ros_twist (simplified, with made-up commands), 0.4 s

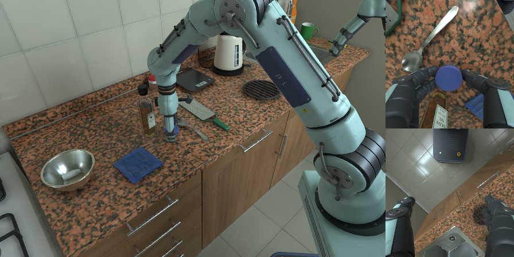R 531 23 297, 0 0 -100, 0 100 0, 152, tips 0 -92 177, 15 90 178, -15 90 178. L 372 686 38, 0 -1 -100, -99 -13 0, 45, tips 0 34 177, 15 -33 178, -15 -33 178. Camera -369 538 658, 77 7 -63, 7 -100 -2

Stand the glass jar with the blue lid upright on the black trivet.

right_twist: {linear: {x: 0.000, y: 0.000, z: 0.000}, angular: {x: 0.00, y: 0.00, z: 0.00}}
right_gripper: {position: 0.152}
right_thumb: {thumb_x: 0.000, thumb_y: 0.000, thumb_z: 0.000}
right_index: {index_x: 0.000, index_y: 0.000, index_z: 0.000}
right_middle: {middle_x: 0.000, middle_y: 0.000, middle_z: 0.000}
left_twist: {linear: {x: 0.000, y: 0.000, z: 0.072}, angular: {x: 0.00, y: 0.00, z: 0.00}}
left_gripper: {position: 0.027}
left_thumb: {thumb_x: 0.000, thumb_y: -0.034, thumb_z: -0.012}
left_index: {index_x: 0.000, index_y: 0.023, index_z: -0.007}
left_middle: {middle_x: 0.000, middle_y: 0.022, middle_z: -0.007}
